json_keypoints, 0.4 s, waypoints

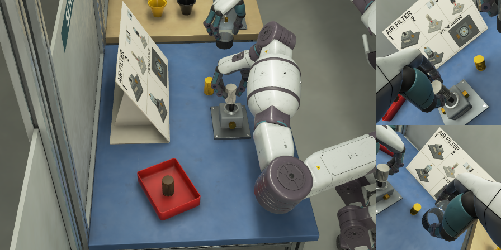R 673 -183 1064, 0 0 -100, 87 49 0, 46, tips 22 24 153, 30 90 154, 6 91 155. L 640 34 997, 0 0 -100, -100 0 0, 23, tips 21 -35 153, 30 -81 154, 6 -76 154. Camera 645 1312 2126, 7 -70 -71, -99 -11 1
{"right": {"points": [673.1, -182.4, 1184.5, 644.4, -199.1, 1064.6, 701.8, -166.5, 1064.4], "thumb": [21.7, 24.3, 153.0], "index": [29.6, 90.3, 154.5], "middle": [5.6, 91.3, 154.6]}, "left": {"points": [640.0, 33.6, 1117.2, 618.2, 33.7, 997.3, 661.2, 33.7, 997.2], "thumb": [20.8, -34.6, 153.1], "index": [30.1, -80.6, 154.4], "middle": [5.6, -75.5, 154.1]}}

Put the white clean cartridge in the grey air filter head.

{"right": {"points": [672.9, -182.3, 1184.9, 650.6, -195.4, 1064.9, 695.2, -170.1, 1064.8], "thumb": [24.5, 60.3, 143.0], "index": [28.9, 67.4, 148.5], "middle": [6.4, 78.5, 150.9]}, "left": {"points": [633.4, 36.9, 1111.1, 619.7, 33.9, 991.1, 648.2, 33.9, 991.2], "thumb": [20.9, -42.8, 151.1], "index": [29.9, -74.7, 152.3], "middle": [6.4, -72.5, 153.1]}}
